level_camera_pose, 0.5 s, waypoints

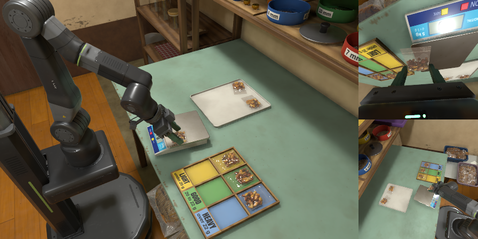R -39 693 662, 55 83 9, -15 0 99, 57. Base. Camera 781, -3 68 73, 100 5 0
R490673415555583509485500599057 B500500500

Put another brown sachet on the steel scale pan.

R486679412555583509485500599054
